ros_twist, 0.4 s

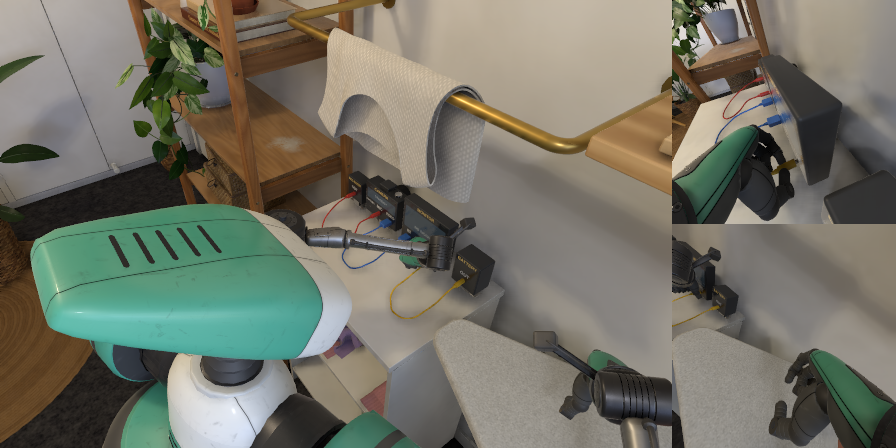R 432 -343 203, 0 15 -99, 100 0 0, 15, tips 17 25 106, 17 68 108, 7 43 74, -10 40 66, -21 39 59. L 679 59 35, 39 -10 -91, -23 -97 1, 0, tips 17 -37 106, 18 -57 108, 6 -44 63, -10 -43 57, -22 -41 52. Base. Camera -75 -315 868, 56 51 -65, 66 -75 -2

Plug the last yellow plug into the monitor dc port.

right_twist: {linear: {x: 0.000, y: 0.000, z: 0.000}, angular: {x: 0.00, y: 0.00, z: 0.00}}
right_gripper: {position: 0.015}
right_thumb: {thumb_x: 0.000, thumb_y: 0.000, thumb_z: 0.000}
right_index: {index_x: 0.000, index_y: 0.000, index_z: 0.000}
right_middle: {middle_x: 0.000, middle_y: 0.000, middle_z: 0.000}
right_ring: {ring_x: 0.000, ring_y: 0.000, ring_z: 0.000}
right_little: {little_x: 0.000, little_y: 0.000, little_z: 0.000}
left_twist: {linear: {x: 0.016, y: -0.009, z: 0.000}, angular: {x: 0.00, y: 0.00, z: 0.00}}
left_gripper: {position: 0.000}
left_thumb: {thumb_x: 0.000, thumb_y: 0.000, thumb_z: 0.000}
left_index: {index_x: -0.001, index_y: 0.001, index_z: -0.002}
left_middle: {middle_x: 0.000, middle_y: 0.000, middle_z: 0.000}
left_ring: {ring_x: 0.000, ring_y: 0.000, ring_z: 0.000}
left_little: {little_x: 0.000, little_y: 0.000, little_z: 0.000}
cmd_vel: {linear: {x: 0.000, y: 0.000}, angular: {z: 0.000}}
